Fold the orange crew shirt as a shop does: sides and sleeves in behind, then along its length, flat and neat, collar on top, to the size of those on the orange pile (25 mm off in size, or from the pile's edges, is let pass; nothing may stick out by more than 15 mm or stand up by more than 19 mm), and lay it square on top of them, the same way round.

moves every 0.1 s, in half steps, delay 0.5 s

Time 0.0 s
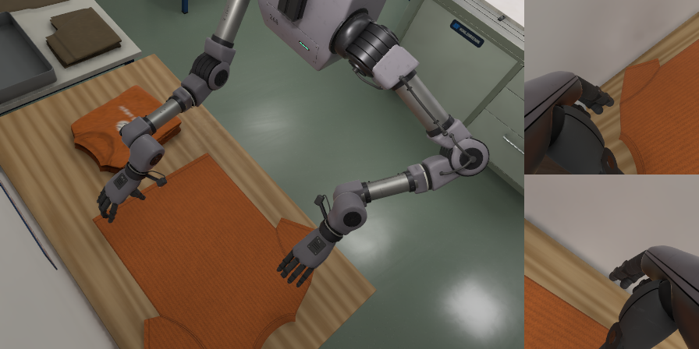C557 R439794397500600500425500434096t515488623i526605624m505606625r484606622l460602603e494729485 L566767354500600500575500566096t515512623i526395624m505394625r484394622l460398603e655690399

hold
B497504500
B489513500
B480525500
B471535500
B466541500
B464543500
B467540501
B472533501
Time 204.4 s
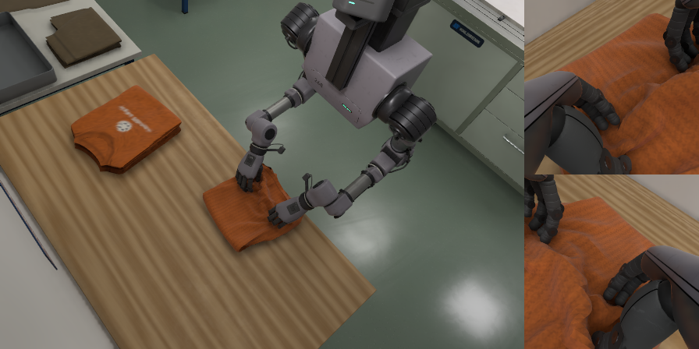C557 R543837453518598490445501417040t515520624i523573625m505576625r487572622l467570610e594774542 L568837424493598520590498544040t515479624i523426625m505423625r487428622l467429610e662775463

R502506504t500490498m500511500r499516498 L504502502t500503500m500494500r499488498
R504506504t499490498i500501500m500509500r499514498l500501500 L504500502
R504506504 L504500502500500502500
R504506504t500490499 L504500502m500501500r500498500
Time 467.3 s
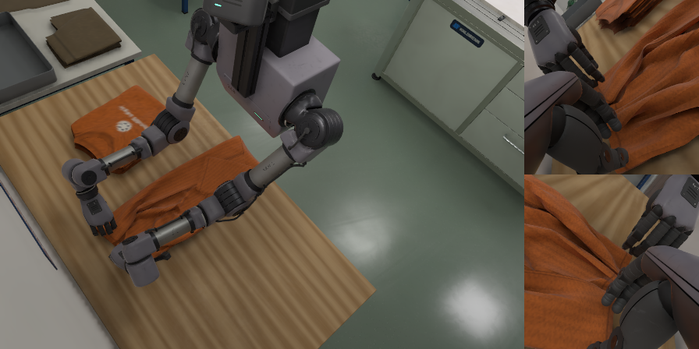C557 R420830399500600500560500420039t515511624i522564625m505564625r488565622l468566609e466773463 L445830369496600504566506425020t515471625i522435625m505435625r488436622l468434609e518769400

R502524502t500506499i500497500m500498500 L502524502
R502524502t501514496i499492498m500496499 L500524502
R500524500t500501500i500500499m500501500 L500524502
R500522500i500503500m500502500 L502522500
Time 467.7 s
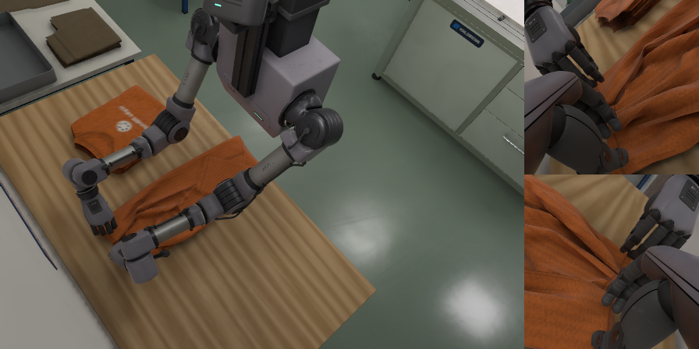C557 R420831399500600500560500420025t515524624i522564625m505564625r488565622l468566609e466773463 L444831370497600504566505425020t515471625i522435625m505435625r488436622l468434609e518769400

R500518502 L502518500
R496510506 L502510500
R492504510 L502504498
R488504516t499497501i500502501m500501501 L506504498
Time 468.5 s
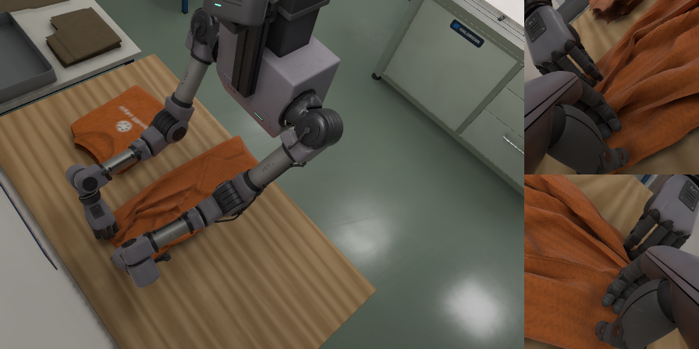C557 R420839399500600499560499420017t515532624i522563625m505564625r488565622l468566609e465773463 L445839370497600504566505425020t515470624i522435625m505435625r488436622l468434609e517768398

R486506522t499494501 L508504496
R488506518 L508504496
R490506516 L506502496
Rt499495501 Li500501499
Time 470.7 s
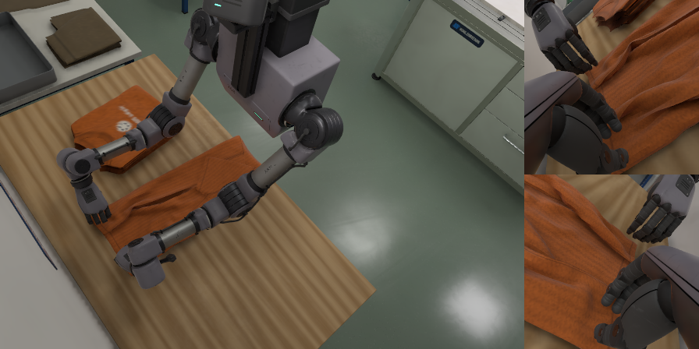C557 R414831411500600500561500421020t515529624i522564626m505564625r488565622l468566609e462776473 L451831367496600504566505425020t515471624i522436625m505436625r488436622l468434609e524773400

R503488546 L550488491502500500500
R501488542500496500500 L548488491502500500500
R500490536 L540490492
R500492530 L532492494502500502500
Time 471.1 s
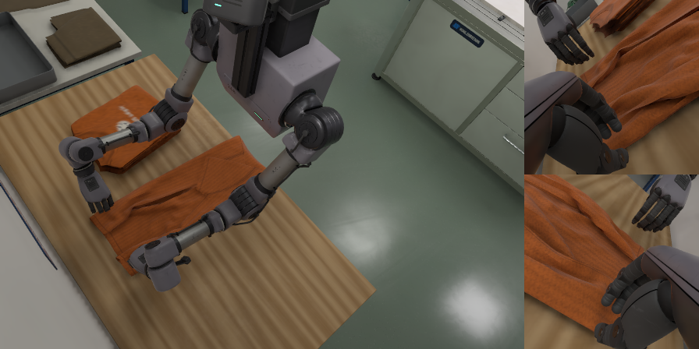C557 R414828419500600500563500423020t515529624i522564626m505564625r488565622l468566609e463778479 L461828366495600505566507425020t515471624i522436625m505436625r488436622l468434609e531777401

R500496518502498498500 L518496498
L506498500
R498498498500500500500
hold
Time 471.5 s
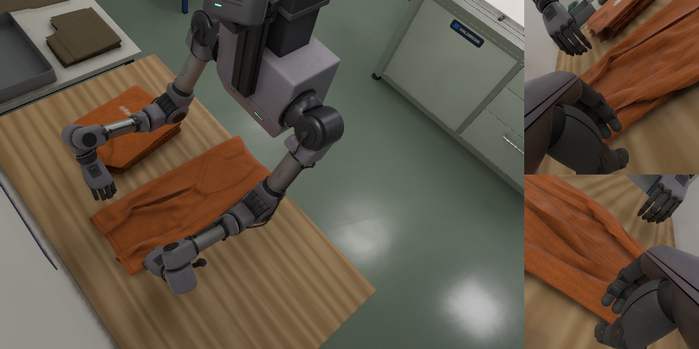C557 R414825430499600499566500425020t515529624i522564626m505564625r488565622l468566609e463780491 L473825364495600506566508425020t515471624i522436625m505436625r488436622l468434609e543781400

hold
hold
hold
Lt504498500i500495501m500499501
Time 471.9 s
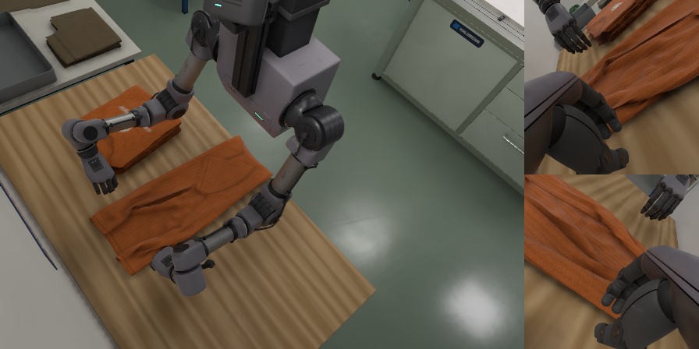C557 R414824433500600500566500425020t515529624i522564626m505564625r488565622l468566609e462780493 L476824363494600506566509426020t515471624i522436625m505436625r488436622l468434609e546782399

Lt526487498i502474501m500487504r500494501l500499500
Lt545468485i505445491m500454503r498473503l498490500
Lt546452469i506439480m500427488r495445494l494470495
Lt522444458i506449472m500431476r494435481l491457487
Lt498455463i503472479m500457474r495448473l490457478
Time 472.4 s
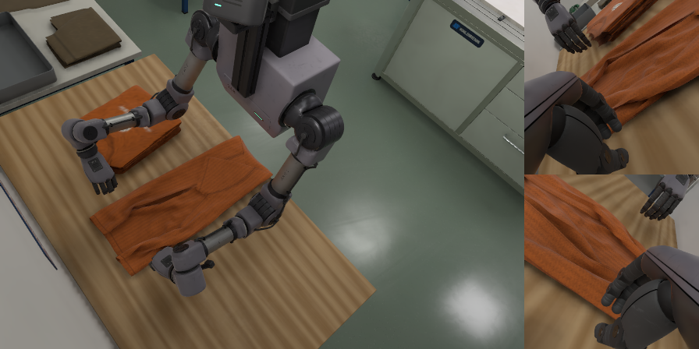C557 R414824433500600500566500425020t515529624i522564626m505564625r488565622l468566609e462780493 L476824363494600506566509426020t515471624i522436625m505436625r488436622l468434609e545782399

Lt486473480i501488490l495475483
Lt490490493i501496496m500493493r499491491l497488489
Lt494496498i500499498r500497497l499495495
Rt504502500i500505501m500501500
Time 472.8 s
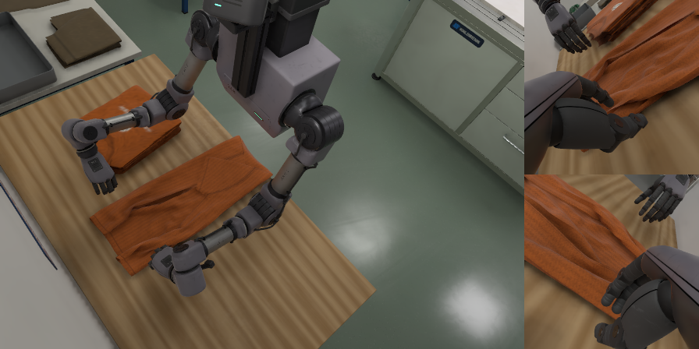C557 R414824433500600500566500425020t515529624i522564626m505564625r488565622l468566609e462780493 L476824363494600506566509426042t567434604i528377614m505376624r484395622l464415608e545782399

Rt527513497i502526501m500512503r500505501l500501500 Lt498498499i500501500
Rt546532485i505551492m500544503r498527503l498510500 Li500501500
Rt545549469i507564477m500573489r495557493l494530495 Li500497496
Rt521556458i505549475m500567480r493567479l491543487
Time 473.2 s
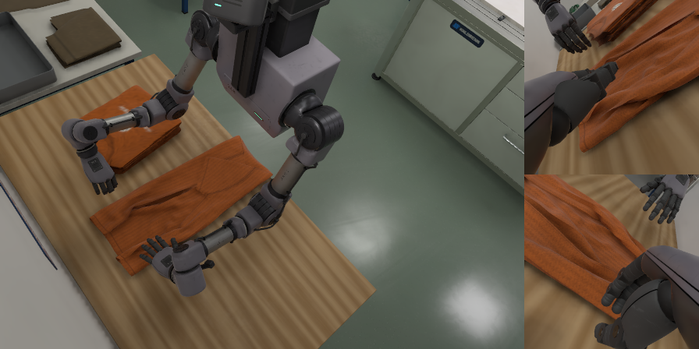C557 R414824433500600500566500425020t515529624i522564626m505564625r488565622l468566609e462780493 L476824363494600506566509426031t558398576i530358599m505347602r480357598l456380588e545782399

Rt497545464i503525483m500545475r495546478l490543478
Rt488526480i501509492m500518485r498521485l495525483
Rt492510493i501506493m500508491r499508492l497512489
Rt495504498m500503496r499506494l499505495
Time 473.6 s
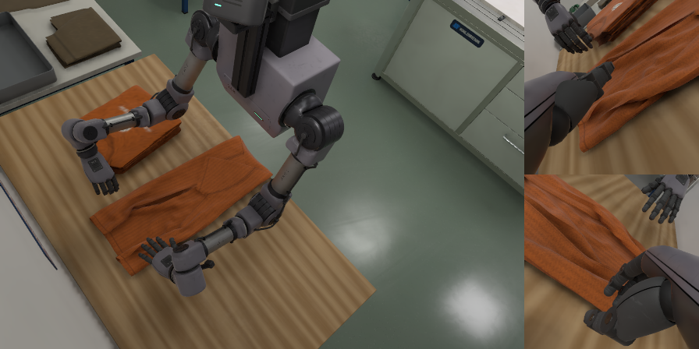C557 R414824433500600500566500425034t553548617i526602624m505592630r486582625l467572609e462780493 L476824363494600506566509426027t556396575i530362603m505346602r480355597l456378586e545782399

Rt496503498 B496498500
Ri500501499 B485493500
R502502504r500501499 B471487500
L504504508 B459482500
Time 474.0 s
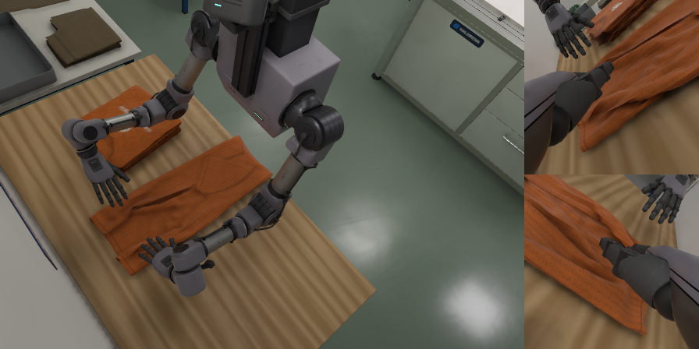C557 R414824433500600500566500425029t561600576i530639602m505651606r480639603l457618589e462780493 L476824363494600506566509426028t556396575i530360601m505346602r480355597l456378586e545782399

B457481500
B463483500
B474488500
hold
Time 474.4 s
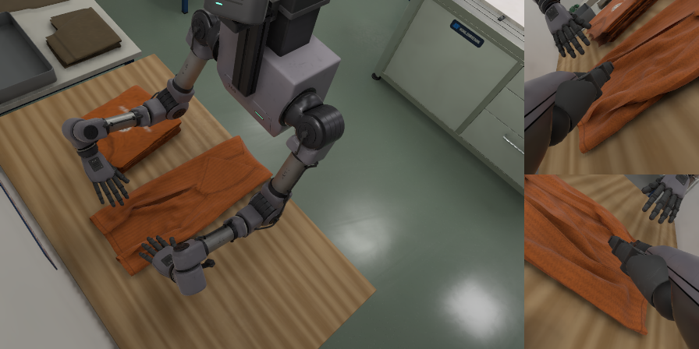C557 R416823436500600500566500425029t556604574i530643597m505653602r480644598l456622586e465780499 L478823366494600506566509426028t556396575i530360601m505346602r480355597l456378586e548782405

hold
hold
hold
hold
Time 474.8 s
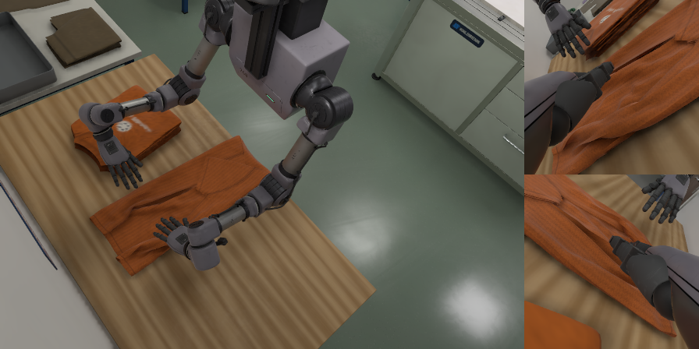C557 R424824455500600500566500425029t556604574i530643597m505653602r480645597l456622586e472780515 L486824385494600507566509426028t556396575i530360601m505346602r480355597l456378586e556782421

hold
hold
R500508492 L500508496
R502516484498500498500 L500518494502500500500
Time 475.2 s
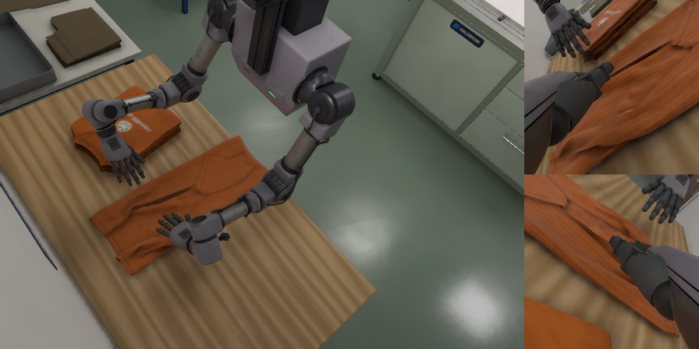C557 R424824455500600500566500425029t556604574i530643597m505653602r480645597l456622586e472780515 L486824385494600506566509426028t556396575i530360601m505346602r480355597l456378586e555782421

R502520476496500498500 L500522490504498500500
R500524472496500498500 L498524488504498498500
R502528470496500496500 L498528488504500498500
R502530468496500496500 L498530486504498500500
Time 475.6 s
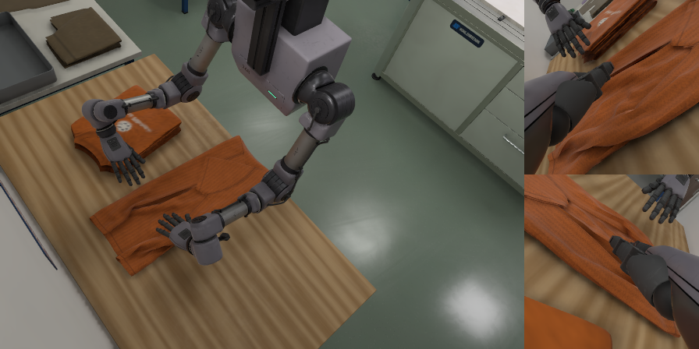C557 R424824455500600500566500425029t556604574i530643597m505653602r480645597l456622586e472780514 L486824385494600506566509426028t556396575i530360601m505346602r480355597l456378586e556782421

R502528466494500498500 L500532486504498500500
R502530468494500498500 L500530486504498500500
R502528470496500498500 L498528488504498500500
R502526472496500498500 L498528490504500500500
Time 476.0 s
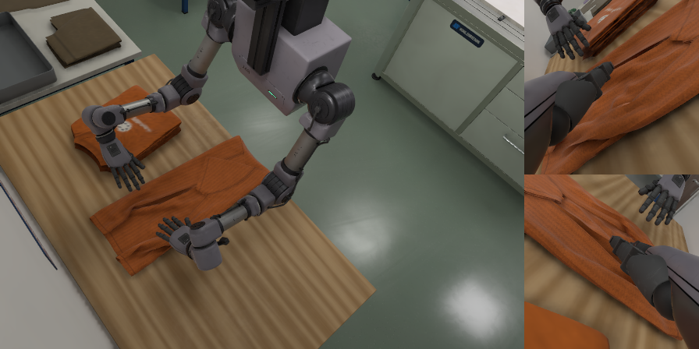C557 R425829450502600498566497425029t556604574i530643597m505653602r480645597l456622586e472779509 L486829383495599509567510426028t556396575i530360601m505346602r480355597l456378586e555781418

R502522476496500498500 L500524490504500500500
R502518480 L500520492
R502516486498500500500 L496516500
R504516492 L494516506500500500500
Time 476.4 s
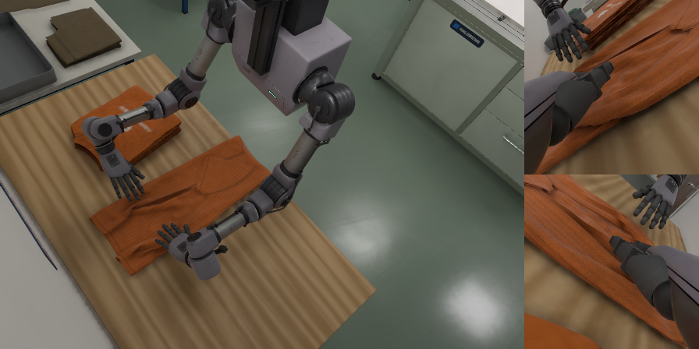C557 R425836443505600494566493425029t556604574i530643597m505653602r480645597l456622586e471778503 L486836380495599513568512428028t556396575i530360601m505346602r480355597l456378586e554779413

R504516496 L492516510
R504514496 L492516508
R506512492 L490512510
R508508490 L488508512
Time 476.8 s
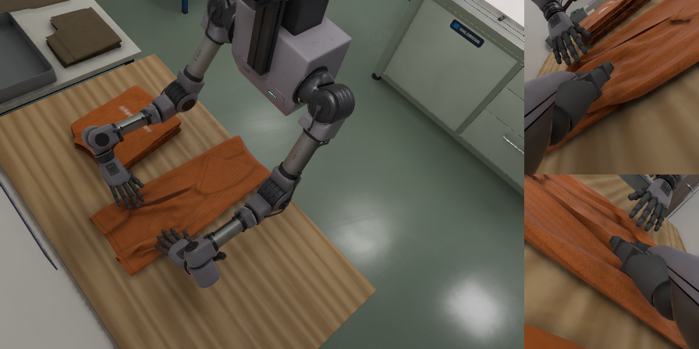C557 R426840438506600492566490425029t556604574i530643597m505653602r480645597l456622586e469776499 L486841379495599515568514428028t556396575i530360601m505346602r480355597l456378586e552778411

R510506490 L488506512
R510506490 L490506512
R510508488 L490506512
R510508490 L490508512
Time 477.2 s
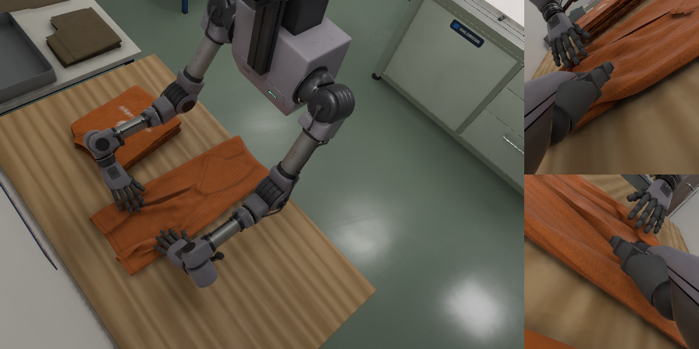C557 R427844436506599492566490426029t556604574i530643597m505653602r480645597l456622586e469776497 L484845380496599515568514428028t556396575i530360601m505346602r480355597l456378586e550777411

R506508494 L490506510
R502508498 L494506506
R502506498 L498506502
R502506498 L500506500
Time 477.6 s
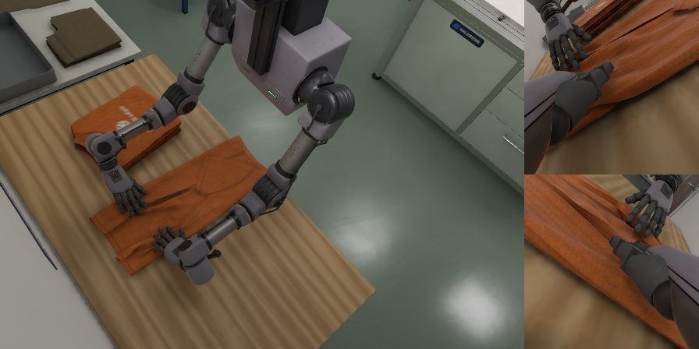C557 R429845434506599492566490426029t556604574i530643597m505653602r480645597l456622586e471775495 L482846383495599515568514428028t556396575i530360601m505346602r480355597l456378586e548777413

R502506498
hold
R500500500
L500500500
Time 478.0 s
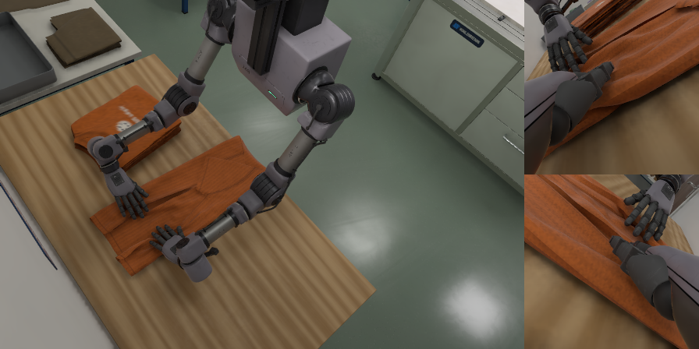C557 R430847433506599492566490426029t556604574i530643597m505653602r480645597l456622586e471775495 L480847385495599515568514428028t556396575i530360601m505346602r480355597l456378586e547777414

hold
R500498500 L500498500
R500488500 L500488500
R500476500 L502476500
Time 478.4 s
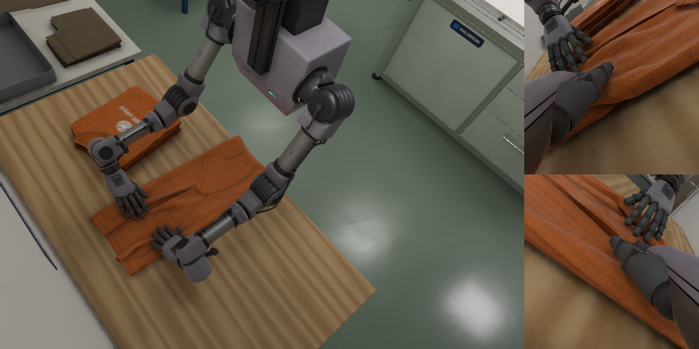C557 R430848433506599492566490426029t556604574i530643597m505653602r480645597l456622586e471775494 L480848385495599515568514428028t556396575i530360601m505346602r480355597l456378586e546777414

R500466502 L502468498
R498464502 L502466498
R498466500 L502468498
R498472500 L502472498
R500484502 L502484498
R500494502 L500494500
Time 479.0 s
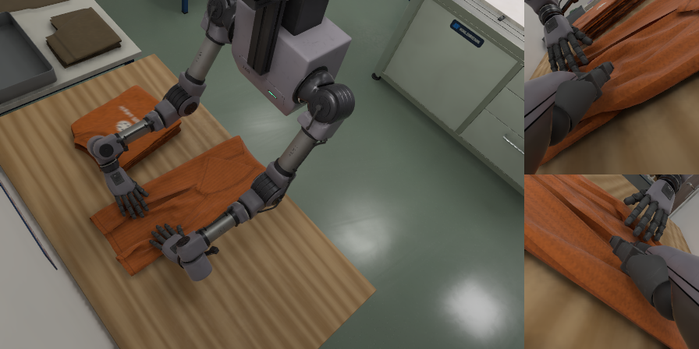C557 R430843433506599491566490426029t556604574i530643597m505653602r480645597l456622586e472776496 L480844385495599515568514428028t556396575i530360601m505346602r480355597l456378586e548778415

hold
hold
hold
hold
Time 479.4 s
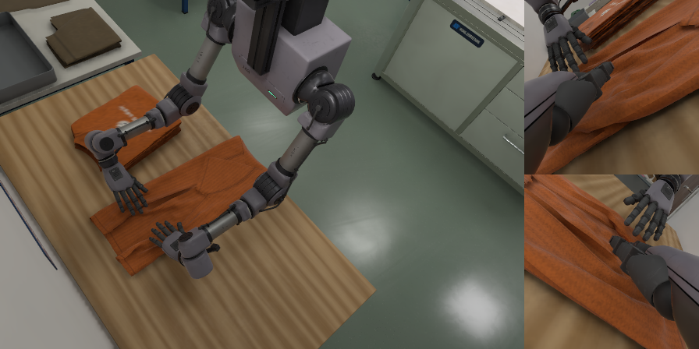C557 R430837433506599491566490426029t556604574i530643597m505653602r480645597l456622586e473777497 L481838384495599515568514428028t556396575i530360601m505346602r480355597l456378586e549778416

R494490496502508498500 L494490494500492498500
R488480494502516496500 L490480488500484496500
R482472492504524496500 L484472482500478496500
R482470492506528496500 L484470480500474496500
R480468490504528494500 L482466476500472496500
R480466488504530494500 L482464476498472496500
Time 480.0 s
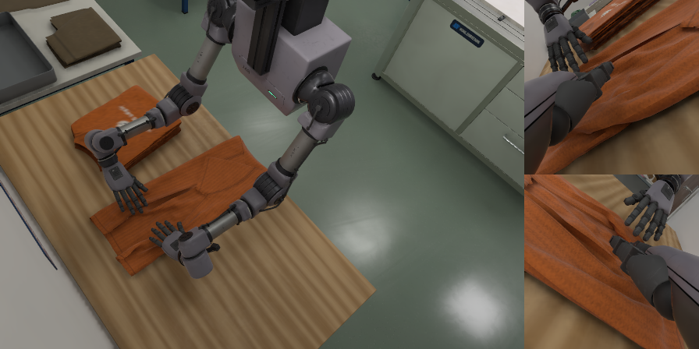C557 R430837433506599492565490425029t556604574i530643597m505653602r480645597l456622586e473777497 L480838384496599515569514429028t556396575i530360601m505346602r480355597l456378586e549778416

R478466490506530496500 L480464478498472496500
R482468490506528496500 L482466480500474496500
R484474492504524496500 L486472482500478496500
R486478492502518496500 L486476484498482498500
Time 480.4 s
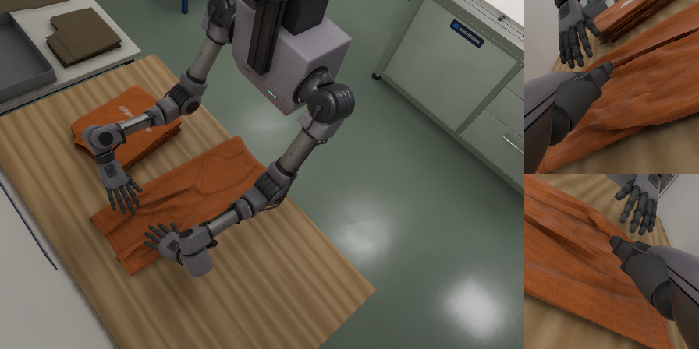C557 R426831431508599494550491414029t556604574i530643597m505653602r480645597l456622586e473777498 L477831380496599514581511442028t556396575i530360601m505346602r480355597l456378586e549778416

R492488496502510498500 L492486492498490498500
R498496500
L500500500500500500500
hold
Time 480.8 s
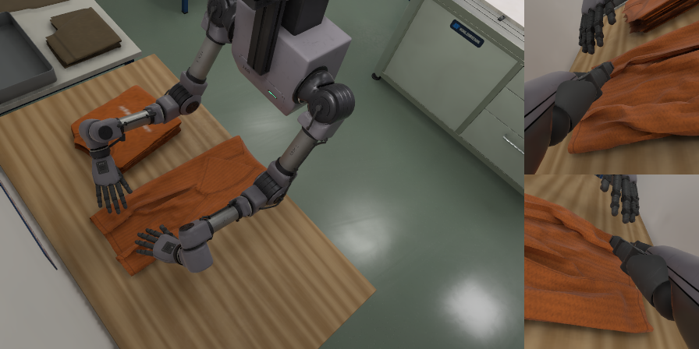C557 R422824429511599496530493405029t556604574i530643597m505653602r480645597l456622586e473777498 L473824375497599513591508459028t556396575i530360601m505346602r480355597l456378586e548778416

Lt501500500
Lt511508504i500502501m500503502
Lt522530519i498513512m500510509r501506506l500501501
Lt514560537i497524518m500525518r502514513l501506506
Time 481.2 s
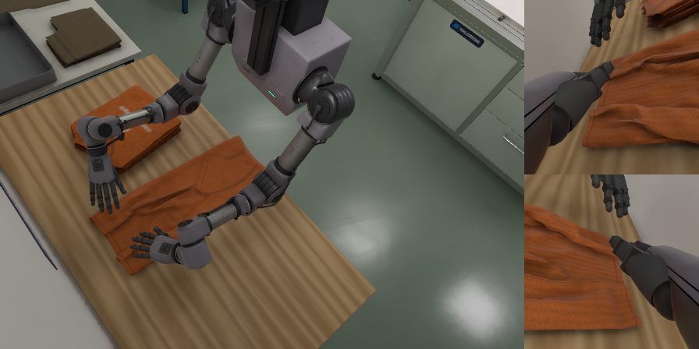C557 R420821428512599496523493403029t556604574i530643597m505653602r480645597l456622586e473777498 L472821374497599512594507466028t556396575i530360601m505346602r480355597l456378586e548778417

Lt483583545i497525517m500536519r503528520l502510510
Lt445587532i498517510m500534513r503524515l504517515
Lt445560514i499512506m500521506l503512510
Lt467530501m500510502r501513505
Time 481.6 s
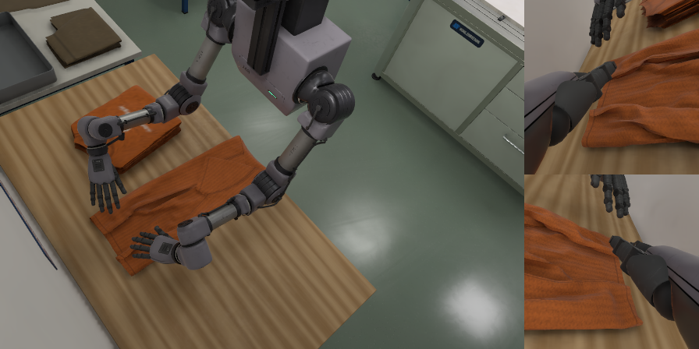C557 R420822429512599496523493403029t556604574i530643597m505653602r480645597l456622586e473777498 L472821374497599512594507465032t567405579i529365606m505350606r480357599l456378586e548778417

Lt488512497m500504500l501505503
Lt494505499
Rt509493504i499496505m500498502r500499500 Lt495503499
Rt522469520i498484516m500487511r501494506l500499501
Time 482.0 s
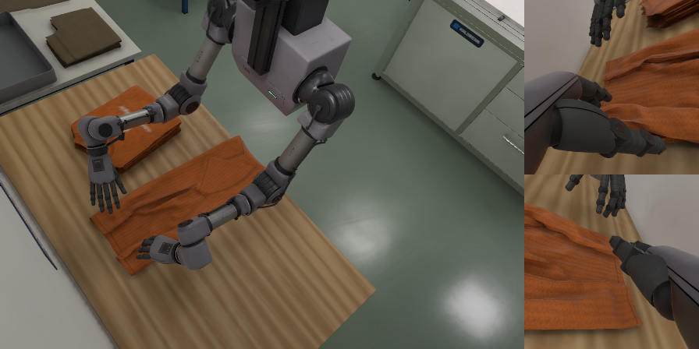C557 R420822429512599496523493403029t556604574i530643597m505653602r480645597l456622586e473777498 L472821374497599512594507465096t530500626i526390623m505390625r483384618l459393600e548778417

Rt515439538i497475521m500470519r502482515l501494507
Rt482415545i496468521m500466517r503473519l503489511
Rt444413532m500469512r503469517l503487512
Rt444440513m500481505r502480510l503486511
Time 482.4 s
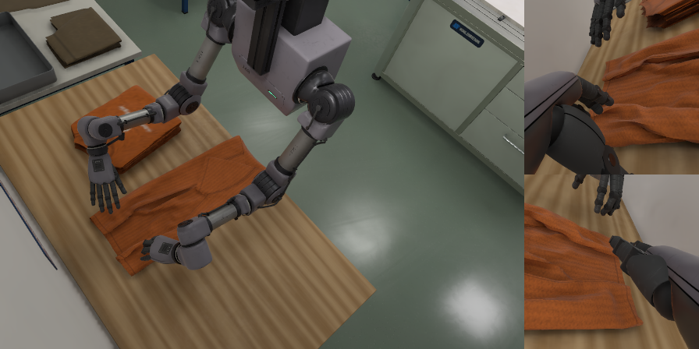C557 R420822429512599496523493403029t558603575i530642598m505653603r480645598l456622586e473777498 L472821374497599512594507465096t516512623i526394624m505394625r484393622l461400604e548778417

Rt464471500r501489504
Rt486488497l501494504
hold
Ri500499501
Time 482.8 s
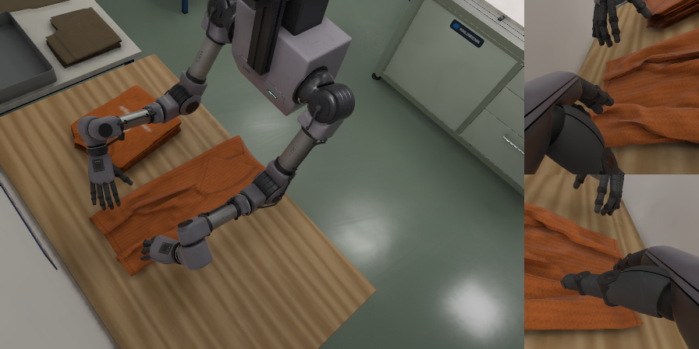C557 R420822429512599496523493403079t552519624i526610622m505617623r483617617l458612596e473777498 L472821374497599512594507465096t515512623i526394624m505394625r484393622l461400604e548778417

hold
hold
B493496500
B484492500
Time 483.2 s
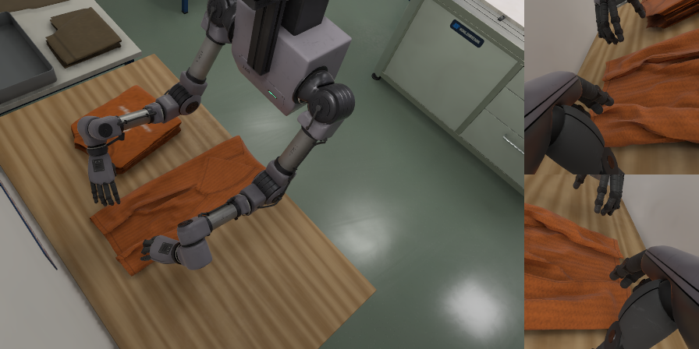C557 R420822429512599496523493403096t516488623i526606624m505607625r484606621l460602603e473777498 L472821374497599512594507465096t515512623i526394624m505394625r484393622l461400604e548778417

R502502506 B480490499
B486493499
R498498496
hold
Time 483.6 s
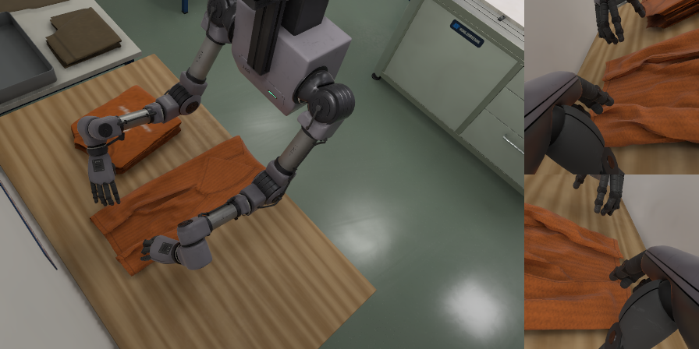C557 R420821429512599496523493403096t516488623i526605624m505607625r484606621l460602603e473777499 L472821374497599512594507465096t515512623i526394624m505394625r484393622l461400604e548778418

hold
hold
hold
hold
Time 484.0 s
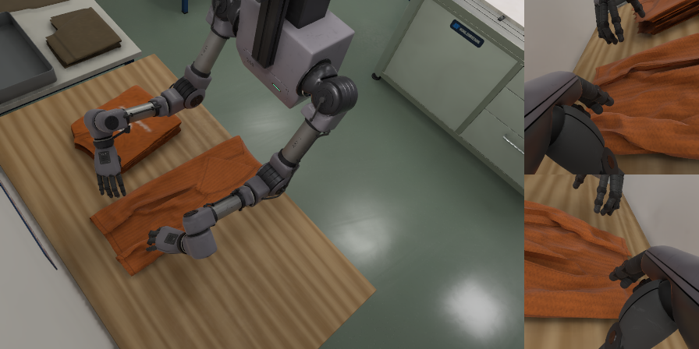C557 R423822437512599496523493403096t516488623i526605624m505607625r484606621l460602603e475777505 L475822382497599512594507465096t515512623i526394624m505394625r484393622l461400604e550778424

hold
hold
R498500490500506500500t500502501i500496501m500497500r500497500l500499501 L490500498500494500500t500498501i499505501m500503500r500502500l501503501
R494500478502510500500t499505501i499492501m500494500r501494500l501496502 L480500494500490498500t500494501i499509501m500506500r501506500l501505503
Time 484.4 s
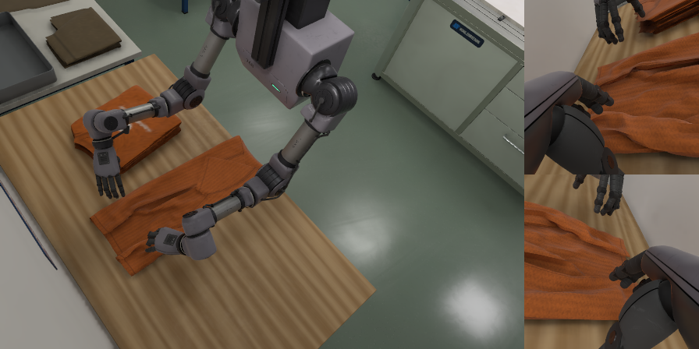C557 R423822436512599496523493403096t516488623i526605624m505607625r484606621l460602603e475777505 L474822381497599512594507465096t515512623i526394624m505394625r484393622l461400604e550778424

R492500470502514500500t499509501i499490500m500491500r501491500l501494503 L472500490498486498500t500491501i499511500m500509500r501509500l502507503
R492498466502516502500t500511501i499490500m500490500r501490500l502493503 L468500486498482498500t499490501i499510500m500511500r501510500l501507503
R492500466502518502500t500512501i499490500m500489500r501489500l501494503 L466500488500482498500t499490500i499510500m500511500r501510500l502508502
R490500460502522502500i499494500m500489500r501489500l501494502 L462498488500480498500t500489500i499506500m500511500r501511500
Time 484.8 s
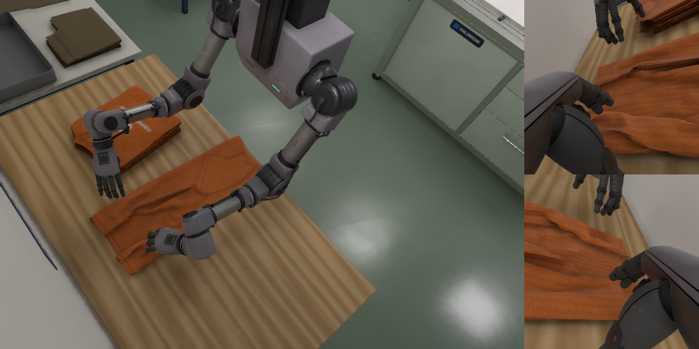C557 R423822435512599496522493403096t516488623i526604625m505606625r484606621l460602603e475777504 L474822381497599512594507467096t515512623i526396625m505394625r484394622l461401605e550778424

R489500458502522502500i500495500m500495500r501494500l501493502 L460498486498478498500t500496500i499505500m500505500r500505500
R489500458502522500500t500501498i500497500m500495500r500496500l501493502 L458500487498478498500t500496500m500505500r500505500
R489500456504522500500t500500499 L460500486498478498500t500497500i500503500m500501500r500503500
R489498454504522502500t500502499 L458498487498476498500t500489500i500506500m500502500
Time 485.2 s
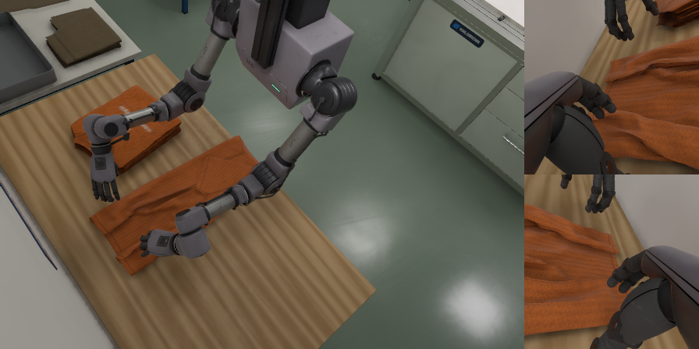C557 R421822429511599496512495401082t515497624i525593625m505596625r485595621l462595607e476776500 L468822379497599511597505477081t515502624i525408625m505405625r485404622l463410609e546777424

R489498456502522502500t499500500m500499500 L460500486498478498500t500499500i500501500
R492500462502520502500t500507500i500496500m500498500 L462500488498480498500t500501500i500499500
R490500464502518502500t500502500i500499500m500499500 L464500490498480498500t500503500
R492500466502518502500t501505500i500498500m500499500 L468498488498482498500t500501500
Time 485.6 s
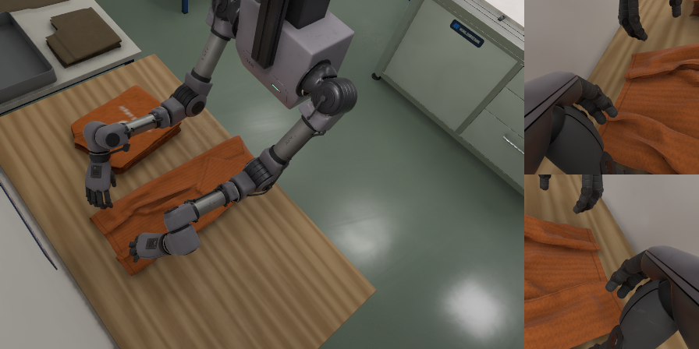C557 R418822419511599497493498400067t515504625i524586625m505587625r486586621l464586609e477772491 L458821375497599511600503495065t515494624i524415625m505414625r486413622l464414609e538773425

R494500470502516502500t500499500i500502500m500501500 L472498490498486498500i500499500
R496500476502512502500 L478500492498488498500
R496500486t500499500 L488500496
R500500496500502500500
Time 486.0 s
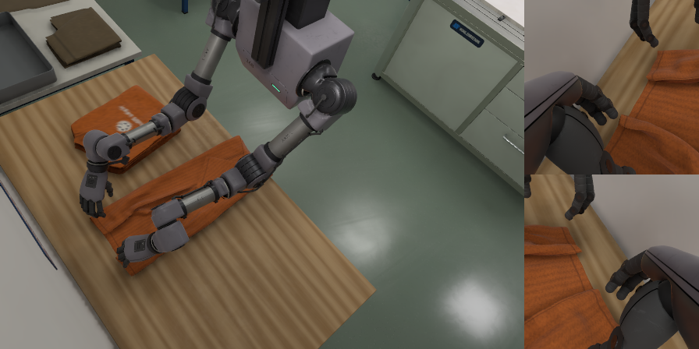C557 R416822410509600497478499403060t515509624i524583625m505585625r486586621l464586610e478768484 L449822372498600509599501511061t515491624i524416625m505414625r486414622l464414609e531769425

hold
hold
R496510496t500502500i500498500m500498500r500498500l500499500 L494512500t500499500i500502500m500502500r500502500l500502500
R492522490502500502500t500503500i500499500m500499500r500496500l501497500 L486522498498498498500t500498500m500501500r500503500l501503500
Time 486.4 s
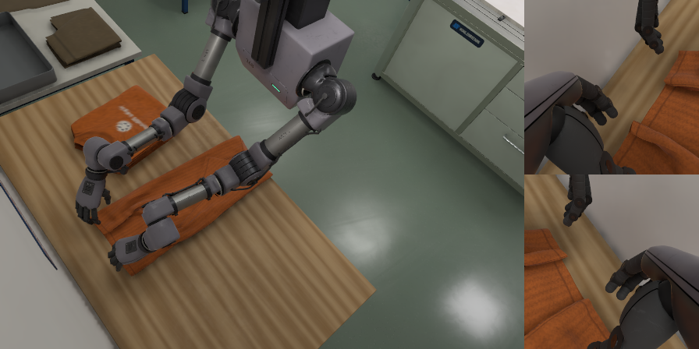C557 R415822405508600498469500405062t515508624i524585625m505586625r486586621l464586610e478765480 L445821371498600508598500520062t515491624i524415625m505414625r486414622l464414609e527766424

R490526490t500512500i500494500m500497500r500497500 L484524496t500489499i500506500m500503500
R494524490502500502500t500502500i500498500l500499500 L486522496498500498500t500498500i500502500
R494526490504500502500t500507500i500495500m500497500 L488526498t500493500i500504500m500503500
R494526490t500496500i500501500m500499500 L486526498498500498500t500504500i500499500m500501500
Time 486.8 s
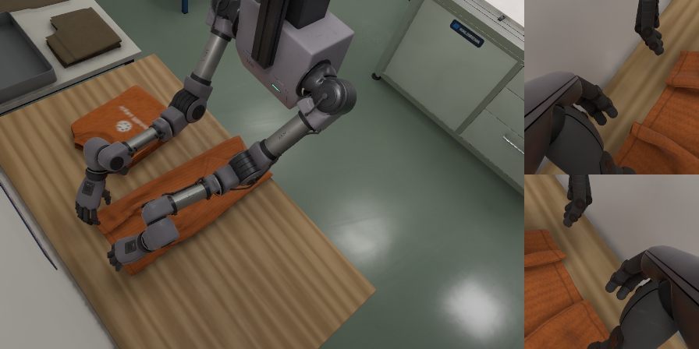C557 R415822404508600498469501405061t515509624i524585625m505585625r486586621l464585610e478765480 L444822371498600508598500520062t515491624i524415625m505415625r486415622l464415609e527765424

R492524490502500502500 L486524498
R492524492502500502500t500495500l500499500 L488522498498500500500i500498500
R496520496 L494520498498500500500
R500516500 L498518500
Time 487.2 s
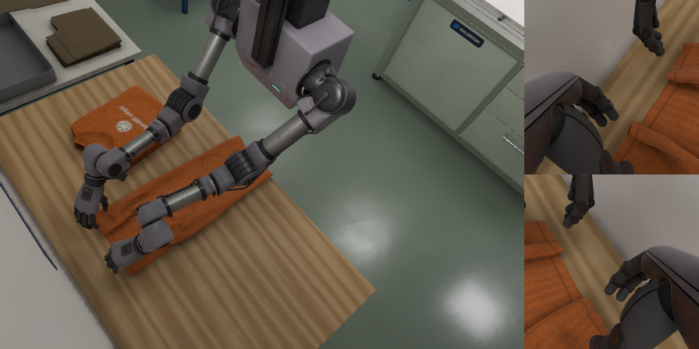C557 R413828402507600500469502405052t515515624i524581625m505582625r486583621l464583610e474761477 L441828370500600507598498520052t515486624i524419625m505418625r486417622l464417609e524762421

R500516500 L500516500
R500518500 L500520500
R498520498 L498520498
R500520500 L500518500
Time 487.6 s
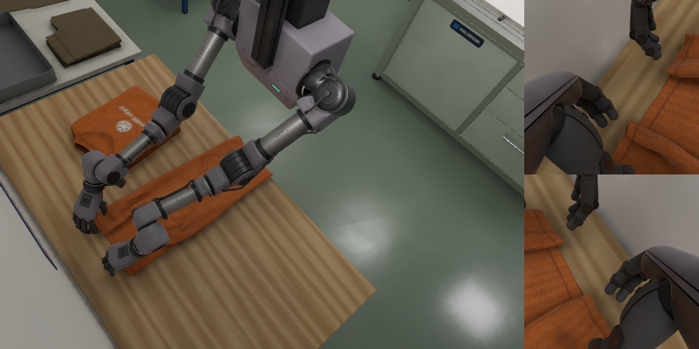C557 R412833400506600502469503405055t515512624i524582625m505582625r486583621l464583610e470756474 L439833369501600506598498520055t515489624i524418625m505418625r486417622l464417609e520757418

R500516500 L500516500
R502514502e474454480 L500514500
Re482466484 L500508498
R502506504502500500500
